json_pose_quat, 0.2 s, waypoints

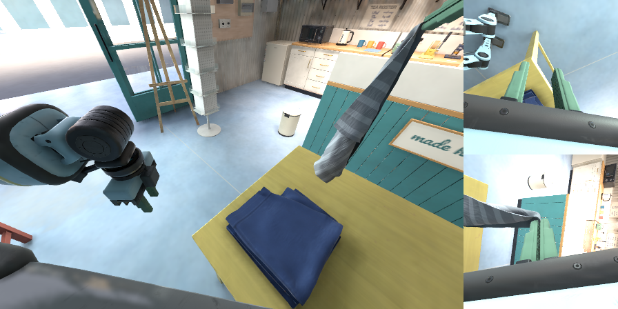R 618 -316 1353, 83 0 -56, 56 -4 83, 2. L 349 250 1011, 0 0 -100, 98 17 0, 34. Base. Head 9 43. Camera 172 12 1367, 72 11 -68, 15 -99 0
{"right": {"position": [0.618, -0.316, 1.353], "rotation": [0.328, 0.636, 0.612, 0.338], "gripper": 0.002}, "left": {"position": [0.349, 0.250, 1.011], "rotation": [0.000, 0.643, 0.766, 0.001], "gripper": 0.034}, "base": [0.000, 0.000, 0.000], "head": [0.149, 0.749]}

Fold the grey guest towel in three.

{"right": {"position": [0.613, -0.311, 1.385], "rotation": [0.350, 0.616, 0.612, 0.351], "gripper": 0.000}}
